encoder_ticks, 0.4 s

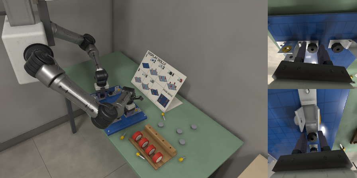R joints 49 40 -79 91 58 -75 37, 485 -225 50, 0 -1 -100, 27 -96 0, 36. L joints 59 16 -103 99 56 -75 -2, 374 -2 51, 0 0 -100, 100 -4 0, 36. Torso joints 482. Base. Camera 114 -1117 1052, 32 70 -63, 93 -37 6
2605,2506,1151,3087,2710,1191,2465,36,2718,2232,876,3171,2688,1194,2028,36,482,0,0,2048

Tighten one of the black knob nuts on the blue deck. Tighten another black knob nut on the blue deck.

2673,2511,1050,3083,2755,1243,1892,36,2623,2246,991,3171,2620,1116,2561,36,483,0,0,2048
